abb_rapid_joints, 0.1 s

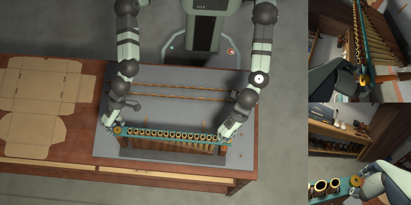R joints 130 21 26 64 41 -16 10, 696 -325 254, 24 23 -94, 70 -72 0, 19, tips 13 18 104, 12 61 105, 6 38 53, -8 36 47. L joints 131 -7 -3 61 -22 -26 -35, 695 93 256, 29 22 -93, -61 79 0, 19, tips 12 -17 104, 13 -59 105, 6 -38 53, -9 -36 47. Torso joints 679. Base. Camera 1066 -75 1664, -33 -8 -94, -10 99 -5
T_ROB_R: MoveAbsJ [130.2,20.8,25.8,63.6,41.2,-16.1,9.7], vmax, fine, tool0;
T_ROB_R: g_MoveTo 18.6;
T_ROB_R: Set_thumb [13.1,18.3,103.9];
T_ROB_R: Set_index [12.5,60.9,105.3];
T_ROB_R: Set_middle [5.6,38.1,53.1];
T_ROB_R: Set_ring [-8.3,35.7,47.5];
T_ROB_L: MoveAbsJ [131.1,-7.4,-2.5,61.4,-22.3,-26.2,-35.2], vmax, fine, tool0;
T_ROB_L: g_MoveTo 19.0;
T_ROB_L: Set_thumb [12.3,-17.1,104.2];
T_ROB_L: Set_index [12.8,-59.5,105.1];
T_ROB_L: Set_middle [5.6,-37.8,53.0];
T_ROB_L: Set_ring [-8.5,-36.2,47.2];
Set_torso [679.5];
Set_base [0.0,0.0,0.0];

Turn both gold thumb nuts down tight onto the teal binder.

T_ROB_R: MoveAbsJ [129.3,20.7,20.8,58.4,30.4,-26.5,-10.5], vmax, fine, tool0;
T_ROB_R: g_MoveTo 20.7;
T_ROB_R: Set_thumb [13.2,17.1,103.9];
T_ROB_R: Set_index [13.2,62.8,105.1];
T_ROB_R: Set_middle [5.6,37.1,57.1];
T_ROB_R: Set_ring [-8.3,34.7,50.5];
T_ROB_L: MoveAbsJ [131.2,-9.9,0.9,59.9,-8.2,-30.6,-16.0], vmax, fine, tool0;
T_ROB_L: g_MoveTo 22.2;
T_ROB_L: Set_thumb [12.2,-16.1,104.2];
T_ROB_L: Set_index [12.8,-62.4,105.1];
T_ROB_L: Set_middle [5.6,-38.0,57.5];
T_ROB_L: Set_ring [-8.5,-34.4,51.7];
Set_base [0.0,-0.1,0.0];
